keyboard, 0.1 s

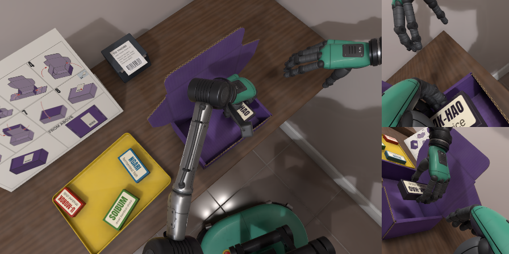R 294 526 302, -26 96 5, -95 -26 18, 96, tips 15 -13 123, 21 106 124, 4 107 126, -12 107 122, -28 102 104. L 113 579 244, 0 100 0, -80 0 -59, 51, tips 16 -10 124, 21 -76 125, 4 -76 125, -12 -75 122, -28 -83 109. Base. Camera 1449, -3 95 31, 100 3 0

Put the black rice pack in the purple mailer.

L> a1 f18 s1 x15
